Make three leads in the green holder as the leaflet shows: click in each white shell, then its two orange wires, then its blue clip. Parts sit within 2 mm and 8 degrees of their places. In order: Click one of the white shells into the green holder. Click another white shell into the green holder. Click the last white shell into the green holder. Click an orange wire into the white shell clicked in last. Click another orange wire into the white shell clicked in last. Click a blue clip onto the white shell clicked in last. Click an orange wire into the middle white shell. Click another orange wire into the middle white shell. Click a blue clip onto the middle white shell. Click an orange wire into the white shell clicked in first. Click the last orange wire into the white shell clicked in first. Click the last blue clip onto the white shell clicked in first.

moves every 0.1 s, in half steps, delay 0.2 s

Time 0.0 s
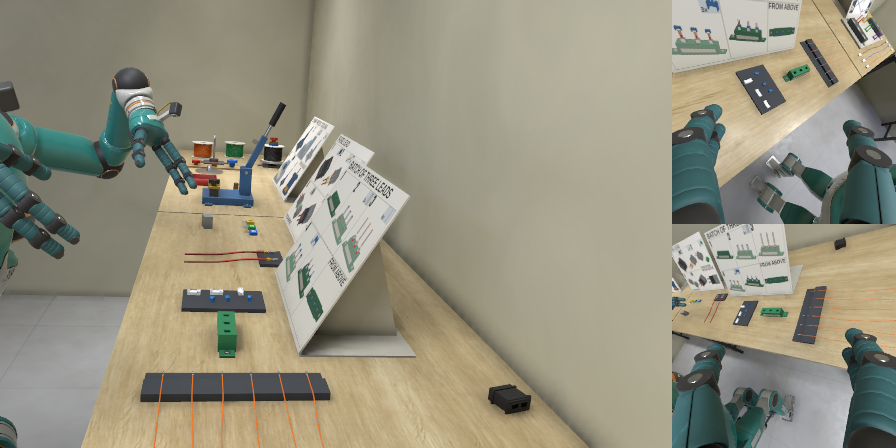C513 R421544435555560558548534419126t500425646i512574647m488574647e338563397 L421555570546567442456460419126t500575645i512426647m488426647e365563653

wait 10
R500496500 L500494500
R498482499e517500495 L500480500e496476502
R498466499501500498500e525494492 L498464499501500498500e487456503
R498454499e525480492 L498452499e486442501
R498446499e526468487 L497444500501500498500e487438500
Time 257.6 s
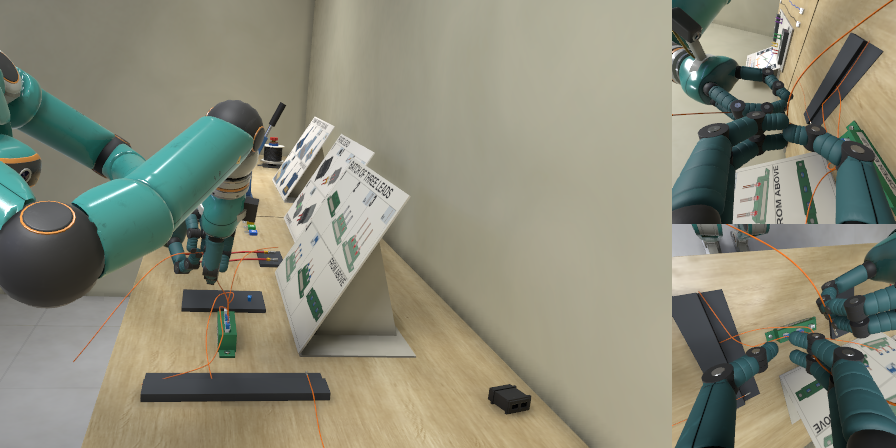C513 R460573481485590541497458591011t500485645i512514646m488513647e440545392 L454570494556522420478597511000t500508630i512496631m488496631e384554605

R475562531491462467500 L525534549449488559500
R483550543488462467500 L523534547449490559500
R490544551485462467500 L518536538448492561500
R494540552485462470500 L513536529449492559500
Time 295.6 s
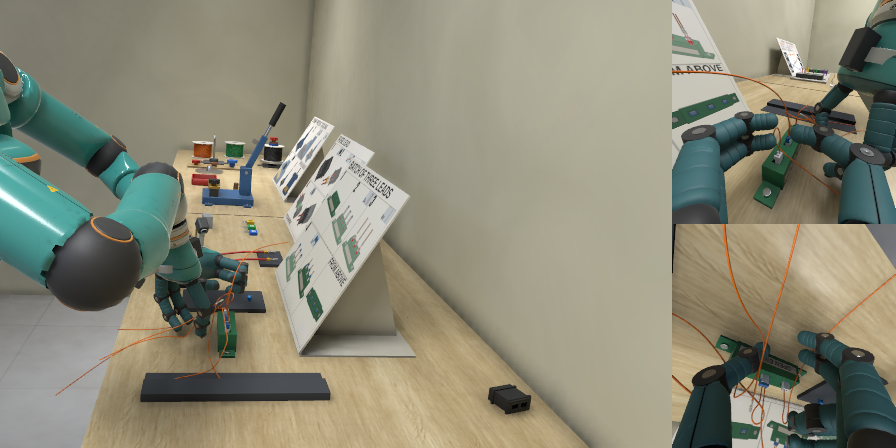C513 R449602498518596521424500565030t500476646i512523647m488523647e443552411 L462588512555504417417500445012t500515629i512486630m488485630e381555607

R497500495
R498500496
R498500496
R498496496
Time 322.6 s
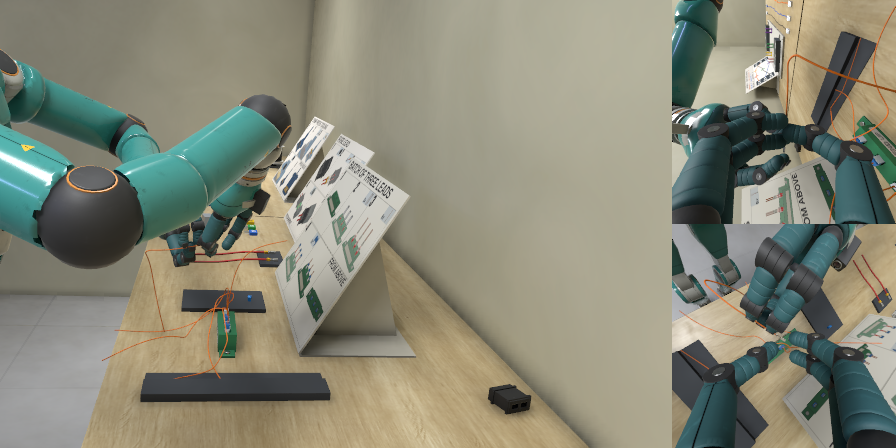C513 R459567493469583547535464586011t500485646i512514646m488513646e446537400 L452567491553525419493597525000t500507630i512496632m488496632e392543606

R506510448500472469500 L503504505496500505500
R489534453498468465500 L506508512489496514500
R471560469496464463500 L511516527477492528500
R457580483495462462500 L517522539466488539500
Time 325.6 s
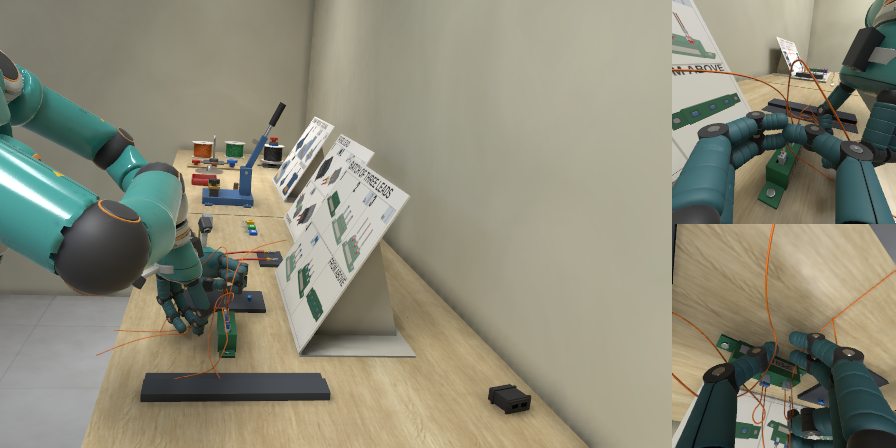C513 R449602498519596521423500564011t500485646i512514646m488513646e445548411 L463588512555505416416500445000t500507630i512496632m488496632e385550607

hold
hold
hold
hold
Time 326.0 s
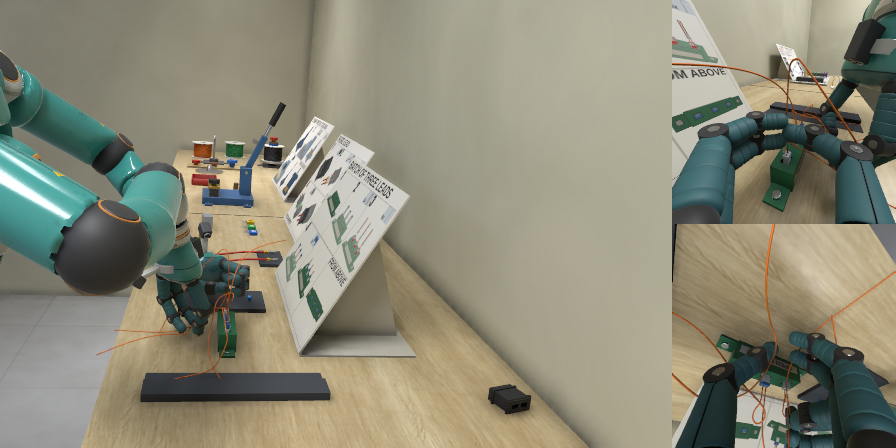C513 R449602498519596521423500564011t500485646i512514646m488513646e445548411 L464589513555500416416503445000t500507630i512496632m488496632e385553606

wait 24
L498500499499500502500
L498500499498500506500
L500502500497498507500
L501502498497498507500
L500500497496500505500
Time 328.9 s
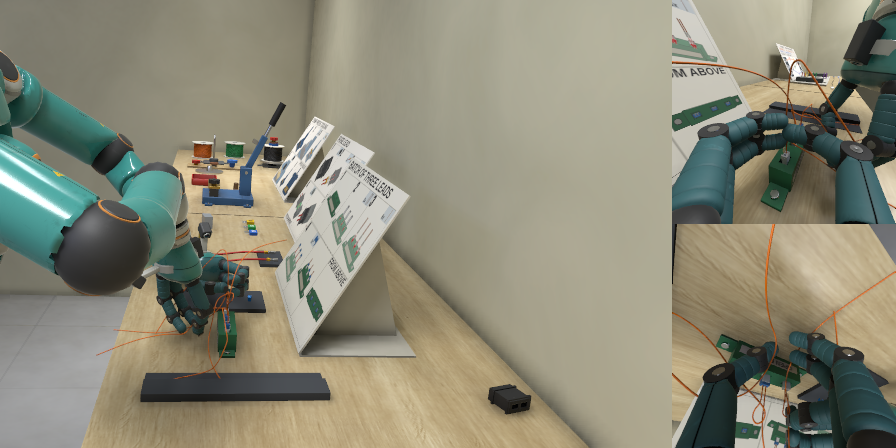C513 R449602498519596521423500564011t500485646i512514646m488513646e445548411 L464590512555501416416501445000t500507630i512496632m488496632e385553606

L500500497497500503500
hold
L500500500499500502500
hold
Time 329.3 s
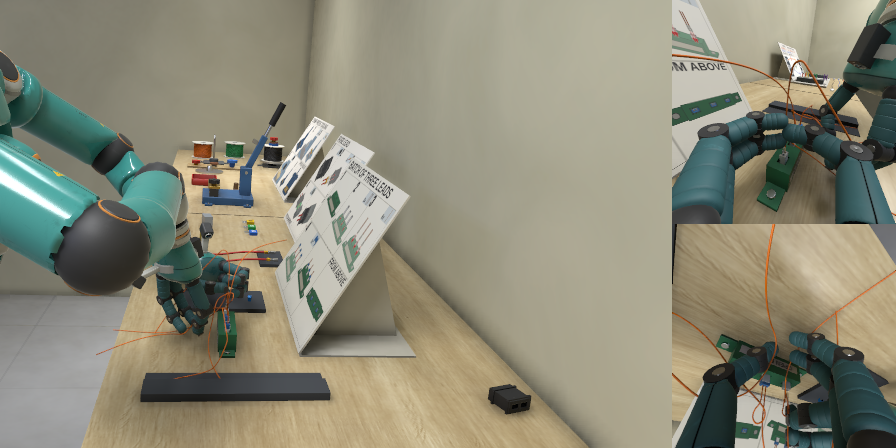C513 R449602498519596521423500564011t500485646i512514646m488513646e445548411 L464590512555501417417497445000t500507630i512496632m488495632e385553606

hold
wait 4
L502502501
hold
hold
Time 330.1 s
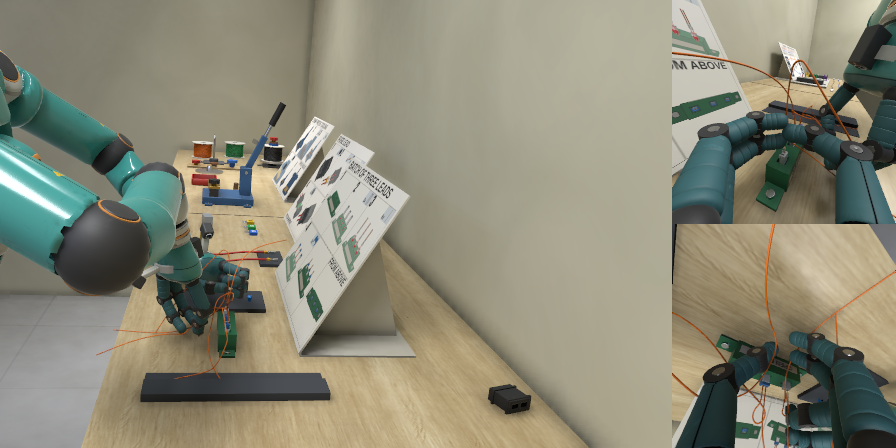C513 R449602498519596521423500564011t500485646i512514646m488513646e445548411 L464590512555501417417496445000t500507630i512496632m488495632e385553606

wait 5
L501502498
L501506498
L500508500
L500506500
L498506499
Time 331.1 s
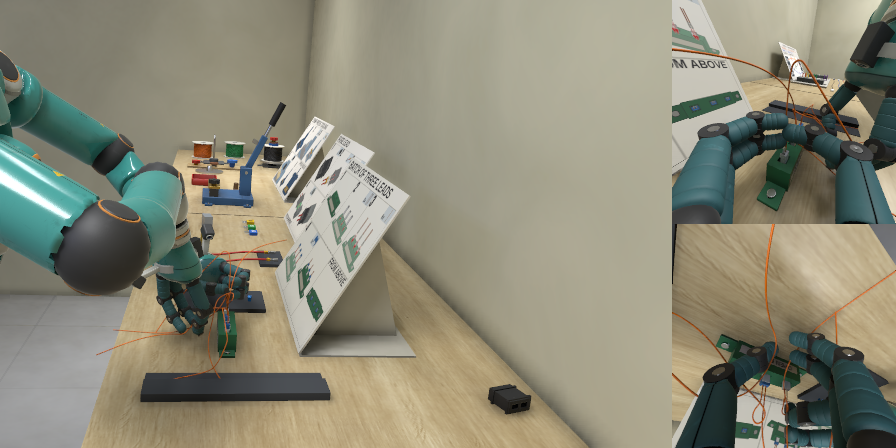C513 R449602498519596521423500564011t500485646i512514646m488513646e445548411 L464590512555501417417496445000t500507630i512496632m488495632e385553605

hold
hold
hold
L500504500
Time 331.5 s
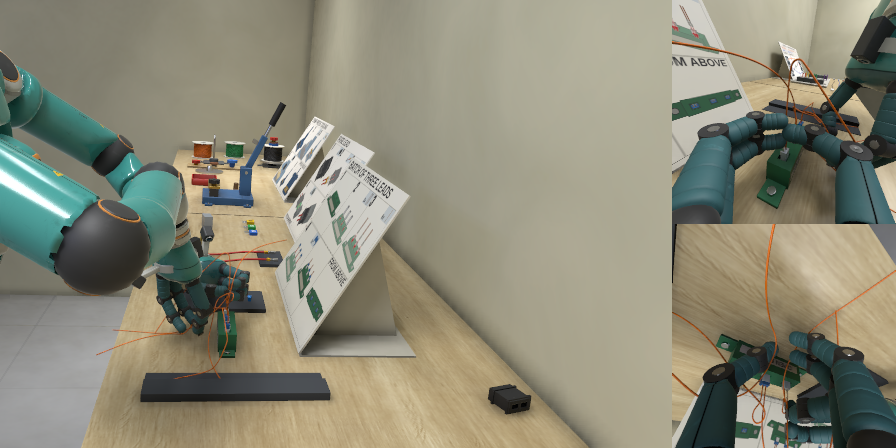C513 R449602498519596521423500564011t500485646i512514646m488513646e445548411 L464591512555500417417496445000t500507630i512496632m488495631e385554605

hold
hold
hold
hold
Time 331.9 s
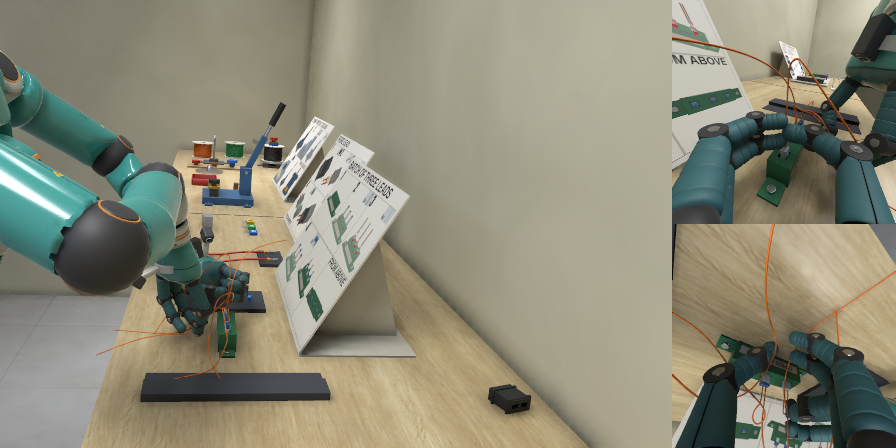C513 R449602498518596521423500564011t500485646i512514646m488513646e445548411 L464592512555501417417496445000t500507630i512496632m488495631e385554605

hold
hold
hold
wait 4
L500496500
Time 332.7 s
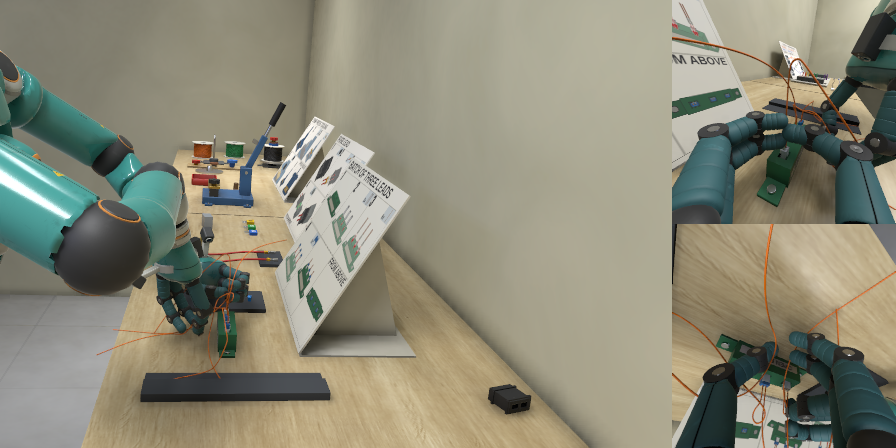C513 R449602498519596521423500564011t500485646i512514646m488513646e445548411 L464592512555501417417496445000t500507630i512496632m488495631e385554605

L500492500
L501490498
L501488498
L500496500500506500500
L502498501500514500500
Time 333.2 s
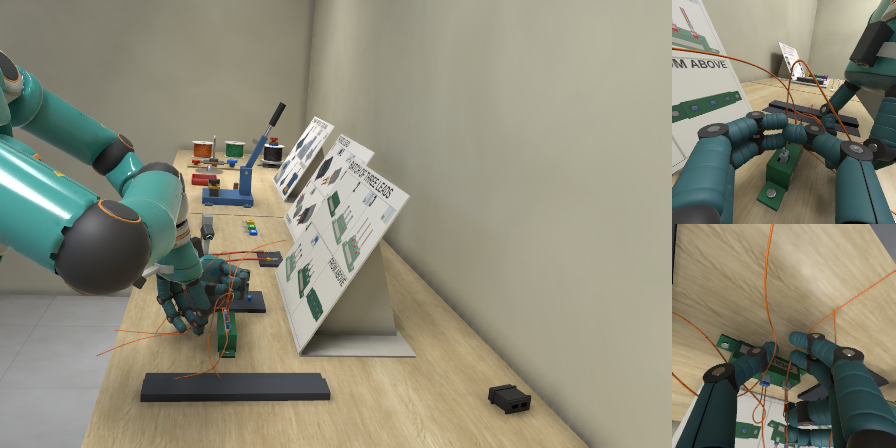C513 R449602498519596521423500564011t500485646i512514646m488513646e445548411 L464590512555500417417496445000t500507630i512496632m488495631e385553606

L504500501500522500500
L503500500500528500500
L501500498502530501500
L502500501502530501500
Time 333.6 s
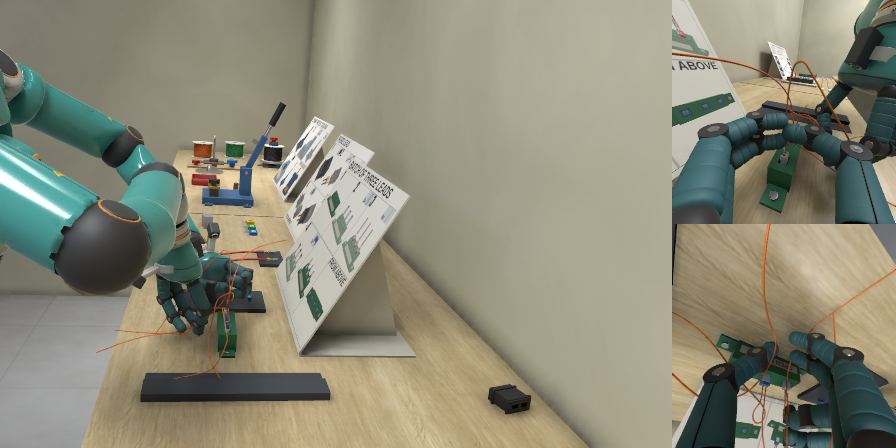C513 R449602498519596521423500564011t500485646i512514646m488513646e445548411 L464590512545500411411496455000t500507630i512496632m488495631e390548605

L502500501500524500500
L501502498500518500500
L500502500500510500500
hold
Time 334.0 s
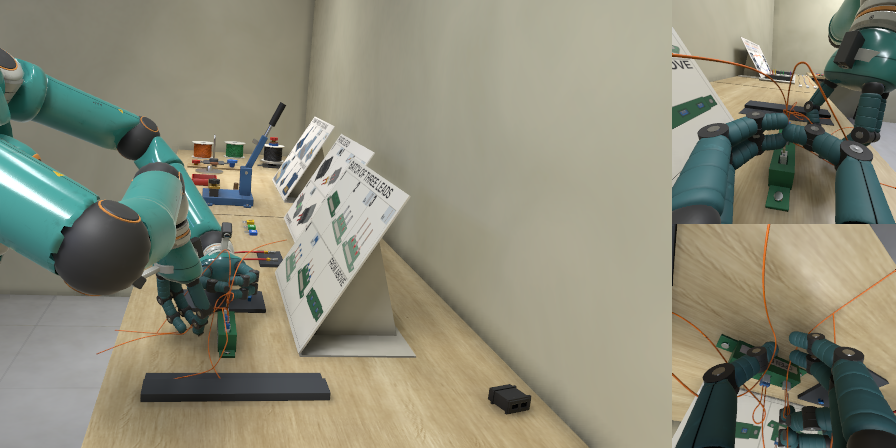C513 R449602498519596521423500564011t500485646i512514646m488513646e445548411 L464590512527500404404496473000t500507630i512496632m488495631e400543601

L500500500
hold
hold
hold
hold
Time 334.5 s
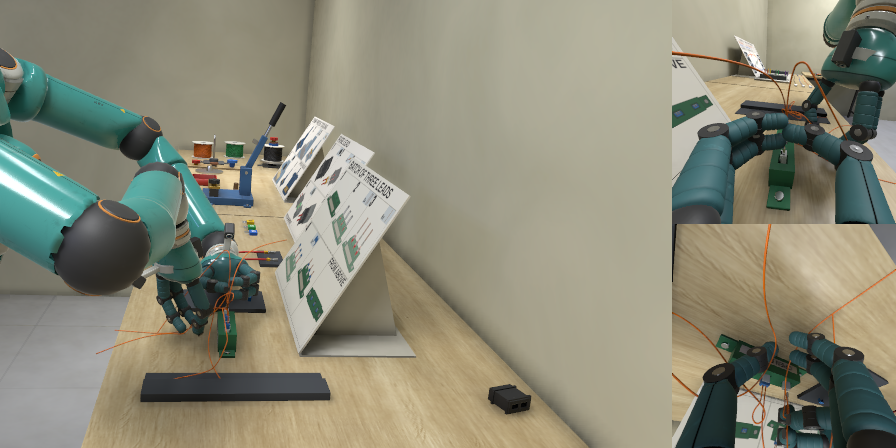C513 R449602498519596521423500564011t500485646i512514646m488513646e445548411 L464590512524500403403496476000t500507630i512496632m488495631e401542599

hold
hold
hold
hold
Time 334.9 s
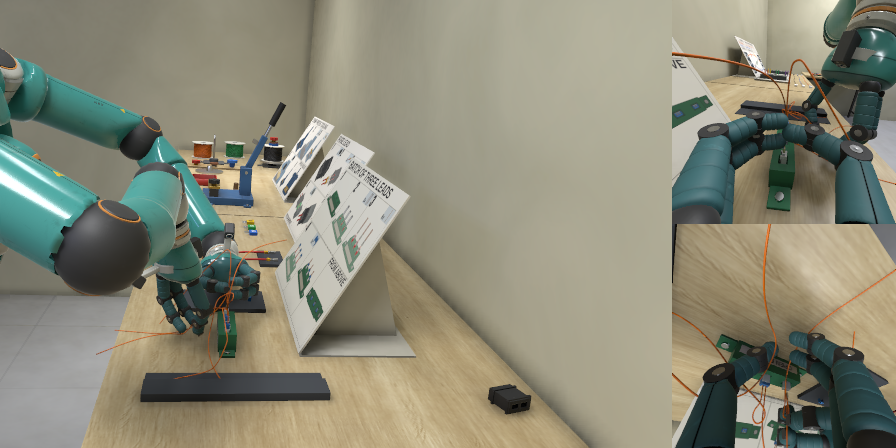C513 R449602498519596521423500564011t500485646i512514646m488513646e445548411 L464590512524500403403496476000t500507630i512496632m488495631e401542599

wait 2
L500502500
L500504500
L500506500
L500506500
L500506500
L500506500
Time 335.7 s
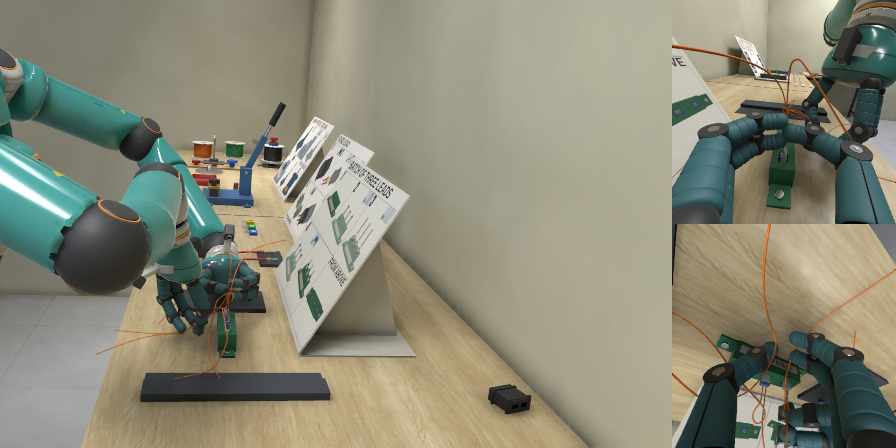C513 R449602498519596521423500564011t500485646i512514646m488513646e445548411 L464590512524500403403496476000t500507630i512496632m488495631e401543599

hold
hold
hold
hold
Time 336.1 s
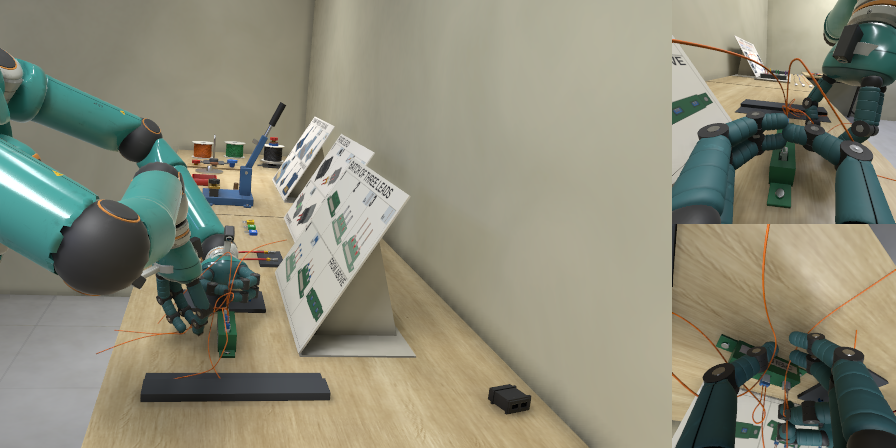C513 R449602498519596521423500564011t500485646i512514646m488513646e445548411 L464591512524500403403496476000t500507630i512496632m488495631e401543599

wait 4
R498500496 L500502500
R498500490 L500498500
R494500485 L500494500
R494498485 L500492500
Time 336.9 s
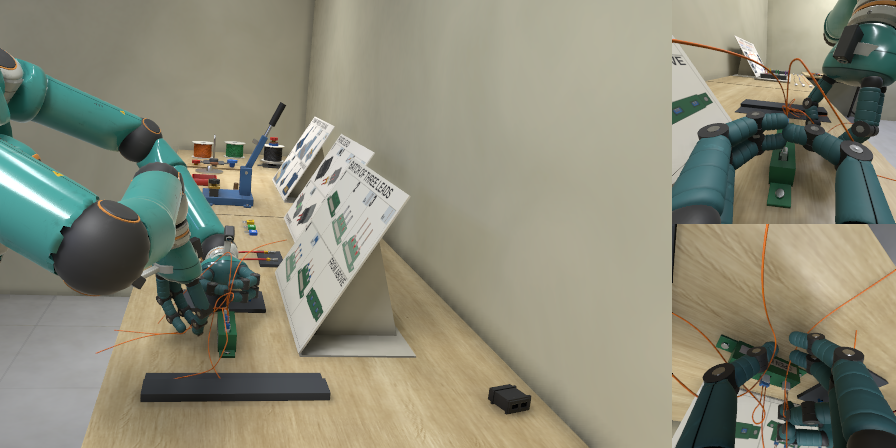C513 R449602498519596521423500564011t500485646i512514646m488513646e445548411 L464591512524500403403496476000t500507630i512496632m488495631e401543599

R494500485 L500494500500496500500
R496500486 L500496500500492500500
L497498500500484500500
L498500499500476500500
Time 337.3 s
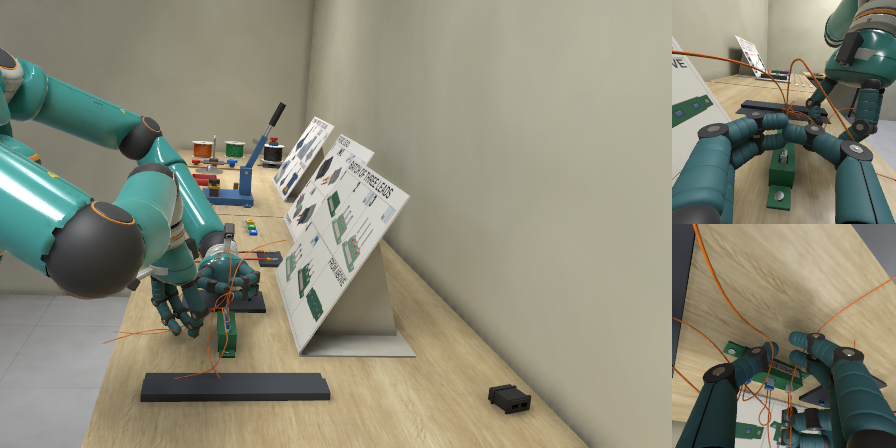C513 R448602495519596521423500564011t500485646i512514646m488513646e444548407 L464590512525501403403496475000t500507630i512496632m488495631e401542600

L497502500500472500500
L497500500500470500500
L498500499500470500500
L498500499500470500500
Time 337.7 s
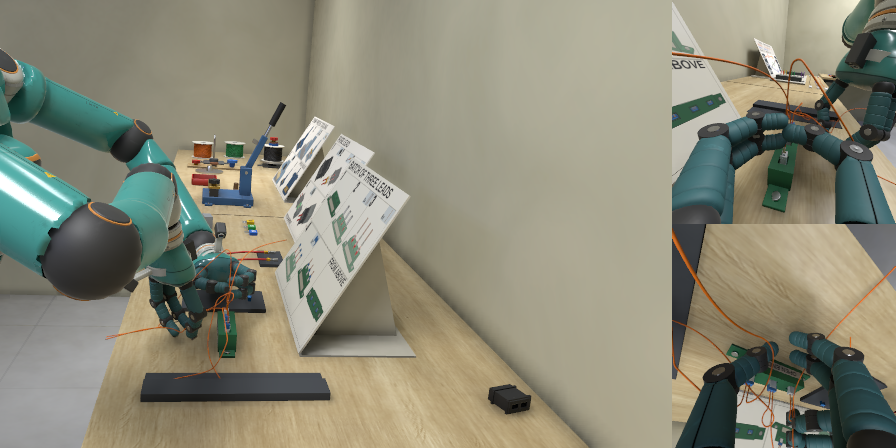C513 R448602494519596521423500564011t500485646i512514646m488513646e444548407 L464590512540501408408496460000t500507630i512496632m488495631e394545604

L497500497498470499500
L497500497498470499500
L498500499500470500500
L498500499500472500500
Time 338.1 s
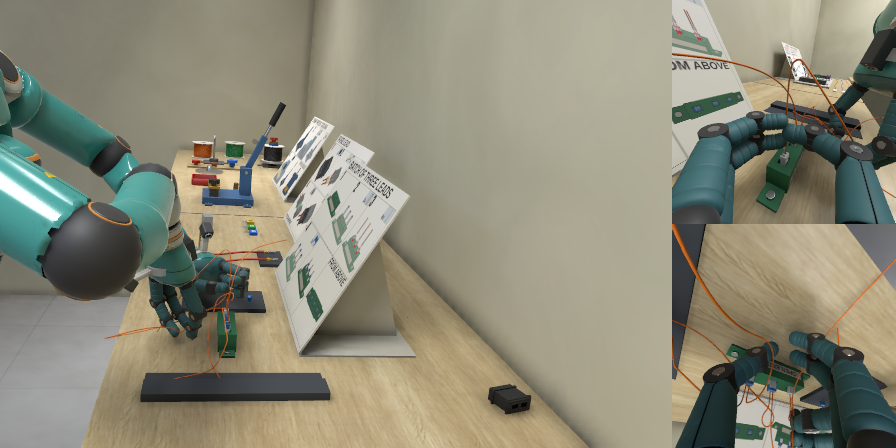C513 R448602494518596521423500564011t500485646i512514646m488513646e444548407 L464590512560501420420496441000t500507630i512496632m488495631e382556606

L497500500500480500500
L499500502500486500500
hold
hold
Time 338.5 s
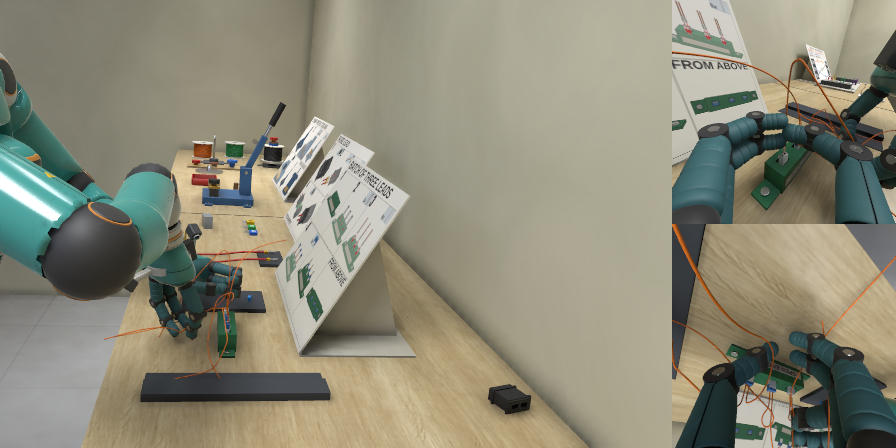C513 R448602494518596521423500564011t500485646i512514646m488513646e444548407 L464590512573501431431496427000t500507630i512496632m488495631e365574599

hold
hold
L500502500
L500504500
L500506500
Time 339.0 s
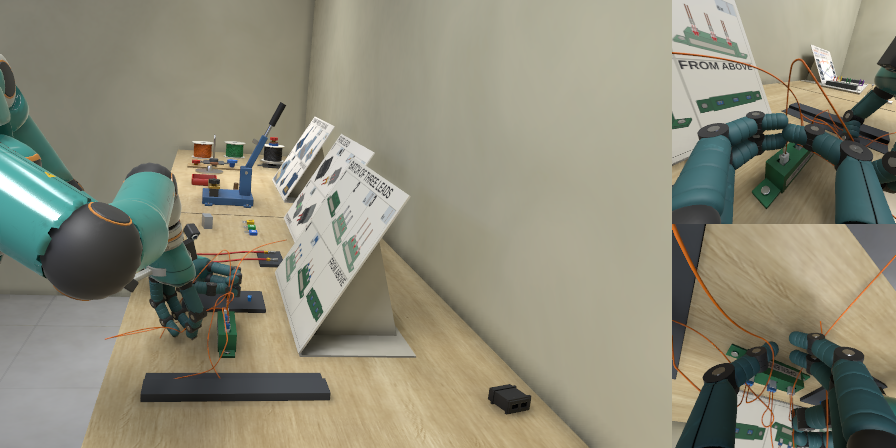C513 R448602494519596521423500564011t500485646i512514646m488513646e444547407 L464590512576501435435496424000t500507630i512496632m488495631e362577596

L500508500
L500508500
L500506500
hold
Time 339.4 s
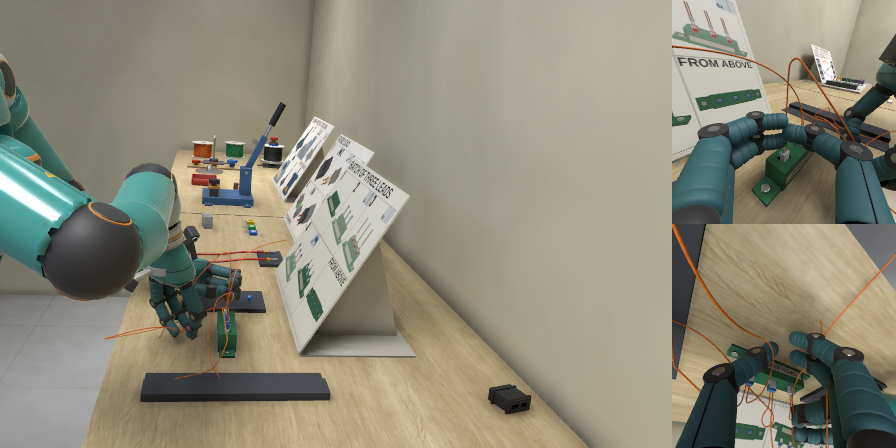C513 R448602494519596521423500564011t500485646i512514646m488513646e444548407 L464591513576501435435496424000t500507630i512496632m488495631e362577596

Lt500495497i500505497m500506497
hold
Lt500494496i500506497
hold
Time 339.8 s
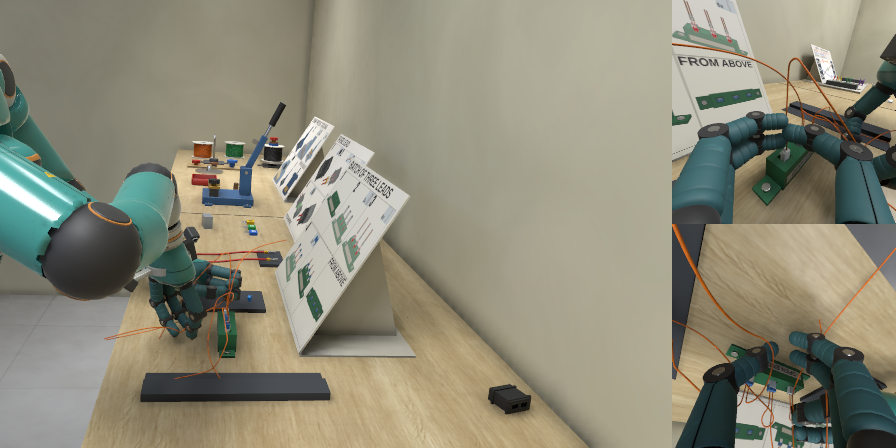C513 R448602494519596521423500564011t500485646i512514646m488513646e444548407 L464591513576501435435496424000t500507630i512496632m488495631e362577596

hold
hold
hold
hold
hold
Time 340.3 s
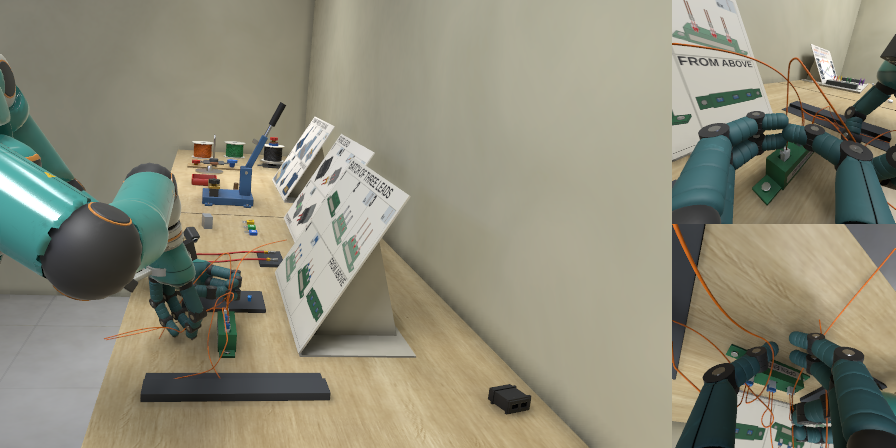C513 R448602494518596521423500564011t500485646i512514646m488513646e444548407 L464591513576501435435496424000t500507630i512496632m488496631e362577596

hold
L500502497500494500500
L500500497500488500500
L498500496500486500500
L498500496498484499500
L500500497498482499500
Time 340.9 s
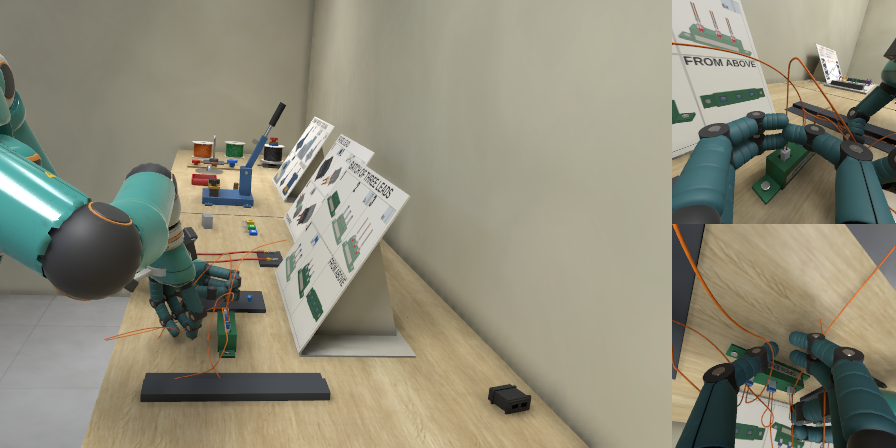C513 R448602494518596521423500564011t500485646i512514646m488513646e444548407 L464591513579501439439496421000t500507630i512496632m488496632e358581592

L500500497500482500500
L501502498t500496497i500504497m500505497
hold
hold
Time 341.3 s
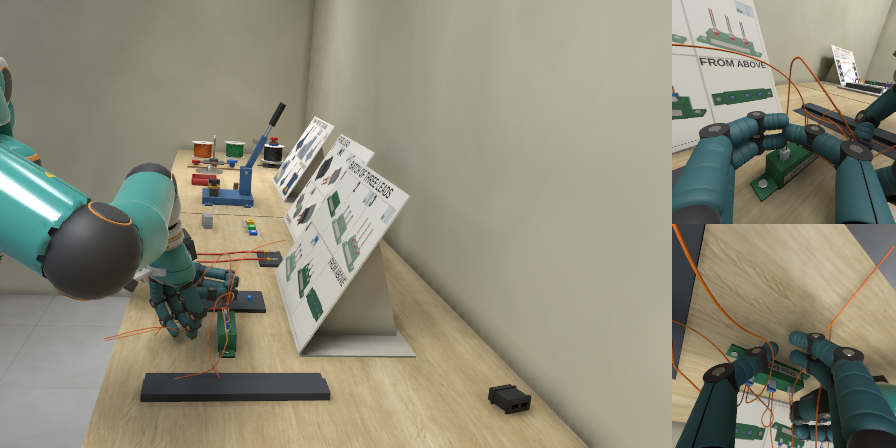C513 R448602494518596521423500564011t500485646i512514646m488513646e444548407 L464591513586501448448496414000t500507630i512497632m488495631e347592577

L500502500499498502500
hold
hold
hold
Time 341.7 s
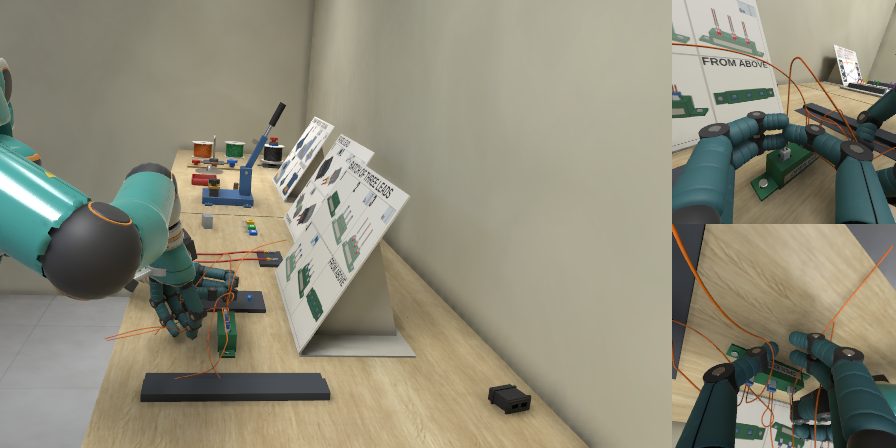C513 R448602494519596521423500564011t500485646i512514646m488513646e444547407 L464591513586501449449496414000t500507630i512496631m488496631e346593574

hold
hold
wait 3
L501502498m500504498
L501504498
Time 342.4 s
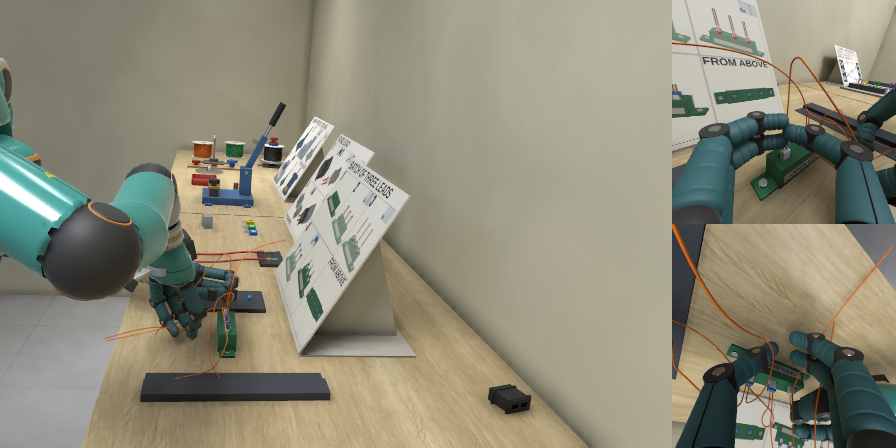C513 R448602494518596521423500564011t500485646i512514646m488513646e444548407 L464592513586501449449496414000t500507630i512496631m488496631e346593574

hold
L500504500
hold
hold
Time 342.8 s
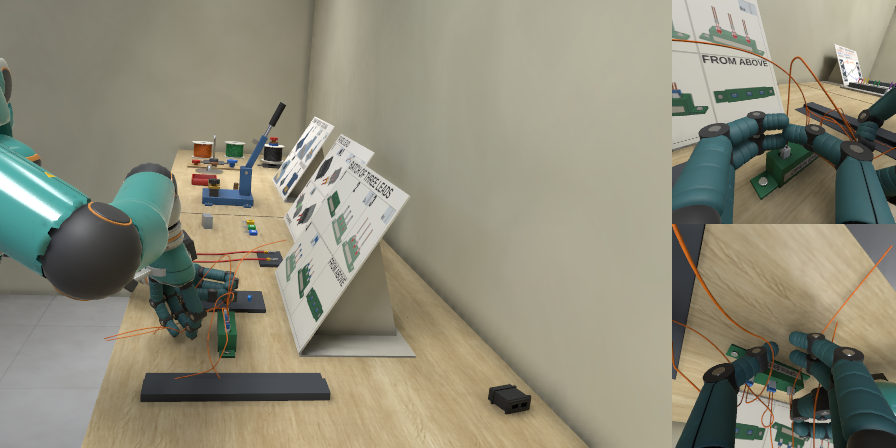C513 R448602494518596521423500564011t500485646i512514646m488513646e444548407 L464592513586501449449496414000t500507630i512496631m488496631e346593574

L501508498
L501514498
L500514500
hold
hold
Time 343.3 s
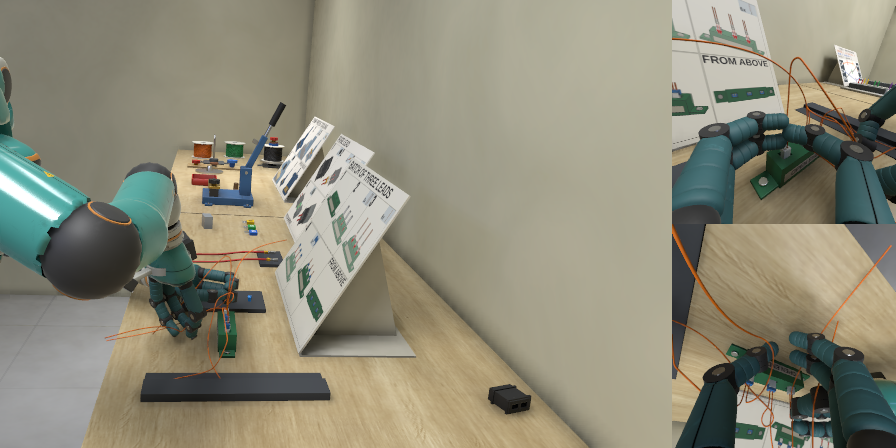C513 R448602494519596521423500564011t500485646i512514646m488513646e444547407 L464593513586501449450496414000t500507630i512496631m488496631e346592575

hold
R500500497t500497500i500503501m500503501
R499498494t500495500i500505501m500505501 Lt500498498i500501498m500502498
R499496492t500496500i500504500 Lt500503499i500495499m500496499
R496496489m500503500 Lt500507499i500491499m500491499
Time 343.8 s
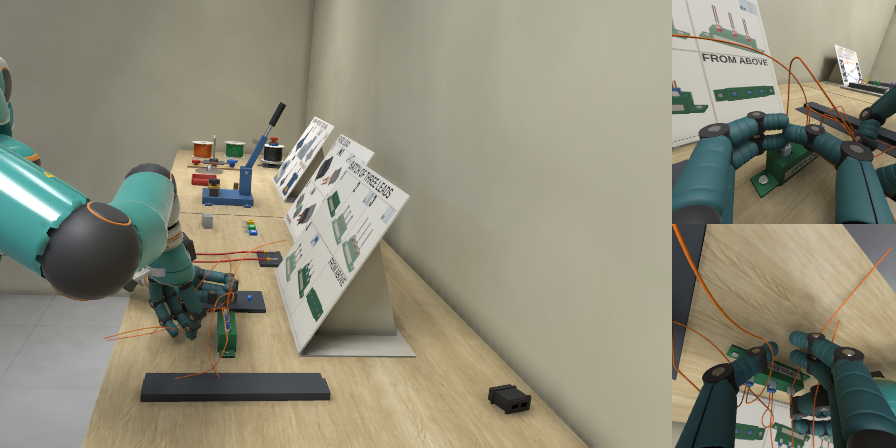C513 R447602494518596521423500564012t500485646i512514646m488513646e444548406 L464593513586501449449496414000t500507630i512496631m488496631e347592575

R497490487 L501506498506500502500t500508500i500490500m500490500
R497482487 L500502500513502506500t500507501m500490501
R498472490 L498494499523502513500t500505501m500496501
R499464494 L498492499533502519500t500504501m500499500e496518448
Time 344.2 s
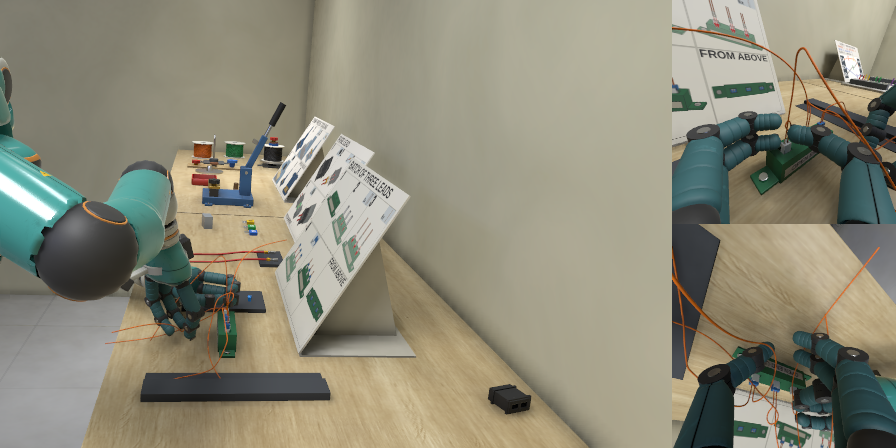C513 R447600491519596521424500564020t500481646i512518646m488518647e444547404 L464594513586504449449498414008t500513629i512488630m488488630e346593574

R501458493 L500494500541504523500e517512460
R500456490501498498500 L500494500544508525500t500501501
R503454477504498498500 L500492500543508527500t500498500
R506454461510498498500 L502494501543510527500
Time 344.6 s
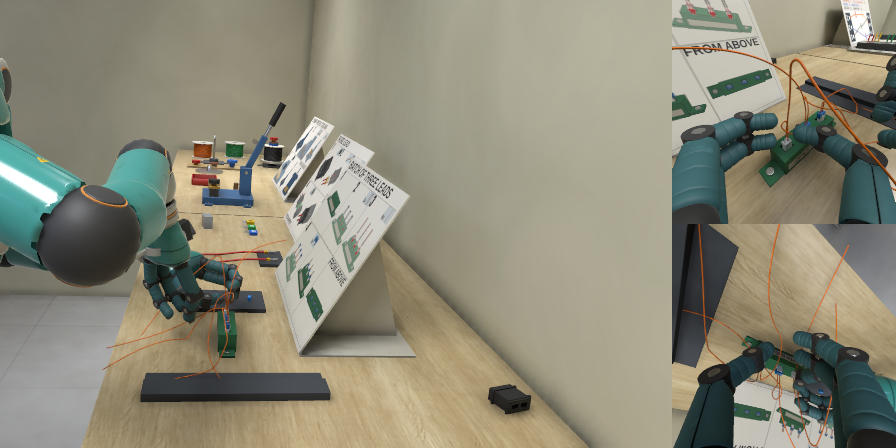C513 R447592489519596522423501564020t500481646i512518646m488518647e445543403 L464593512582529451446512417015t500517630i512486631m488486631e347595566

R507450444515498497500 L501494498543512527500
R508450429519498495500 L500494497541514528500
R509450425519496495500 L500494497540516530500
R508452424518496494500 L501494498540518530500
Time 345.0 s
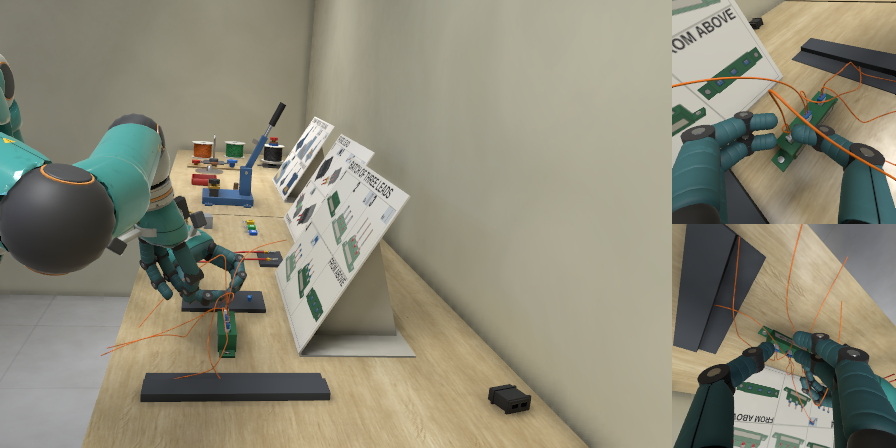C513 R448583482520594528423497563020t500481646i512518646m488518647e442536391 L464593512572555457437524426013t500516630i512486631m488486631e362593569

R509450425519498492500 L501496498537520530500
R509450425521496494500 L500496497534520531500
R508454427519496495500 L500494497533522532500
R507458434517496495500 L503494497532524534500e587442485
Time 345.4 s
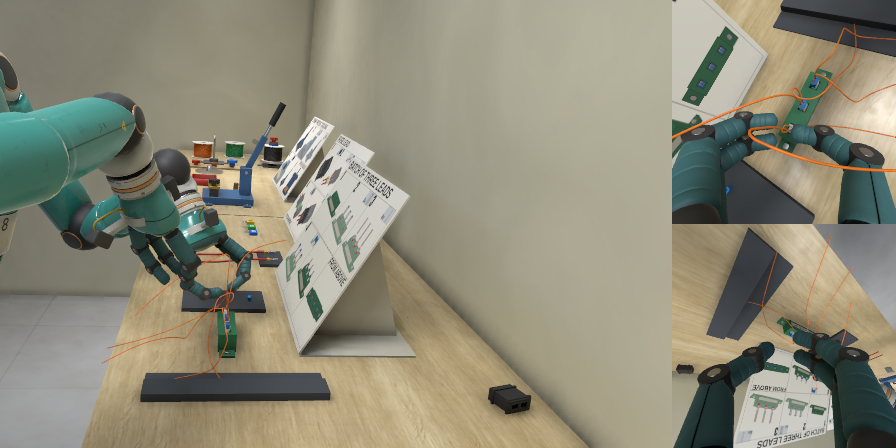C513 R450572466524588542421492561020t500481646i512518646m488518647e427525367 L463592512552579469423528443013t500515630i512486631m488486631e383585570

R507468454513498497500 L503496497532524534500e586430492
R505480471508498499500 L501496498531524535500e584418498
R504490485 L503496500526524534500e575416496
R504496495501500498500 L503496500523522532500e563422492
